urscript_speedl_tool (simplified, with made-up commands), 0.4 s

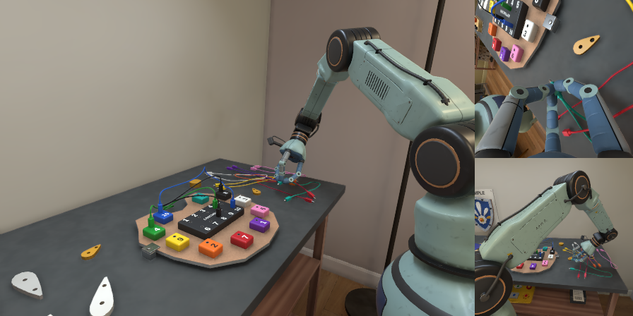R 161 319 881, -40 75 -53, 44 66 60, 2, tips 0 -6 143, 11 2 144, -9 2 143. Base. Camera 1143, 1 27 96, 100 -3 0

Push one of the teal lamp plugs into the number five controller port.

speedl(in_tool([-0.052, -0.093, 0.028, -0.30, -0.01, 0.20]), a=5)
rq_move(202)
set_thumb([0.000, 0.000, 0.003])
set_index([-0.003, 0.002, -0.004])
set_middle([0.002, 0.003, -0.001])
set_base([0.000, 0.000, 0.000])
